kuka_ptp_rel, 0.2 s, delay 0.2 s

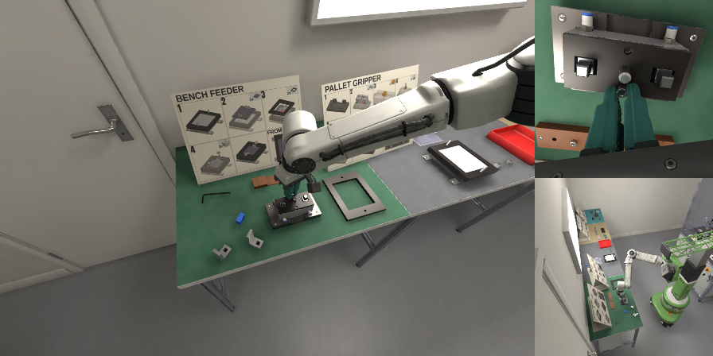R joints 46 95 -121 112 82 -60 53, 816 -28 72, 0 0 -100, -24 97 0, 9. Torso joints 513. Base. Head -22 51. Camera 513 167 569, 59 -23 -77, -37 -93 0

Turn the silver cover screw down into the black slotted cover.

PTP_REL {A1 1.26, A2 -0.82, A3 1.33, A4 0.51, A5 -0.42, A6 -1.59, A7 25.15}
GRIP(0.0)
SET_torso({t1 -3.3})
